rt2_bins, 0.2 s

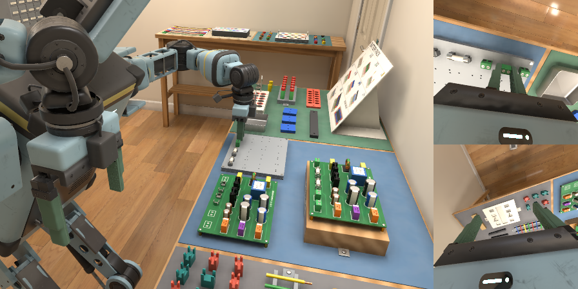R 380 -282 1118, 0 0 -100, 0 100 0, 110. L 392 454 885, -1 0 -100, -11 99 0, 19. Base. Camera 664 -590 1423, -29 83 -47, 94 33 2

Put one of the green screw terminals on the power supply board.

0 128 128 128 128 128 128 0 129 125 140 128 128 123 224 128 128 128
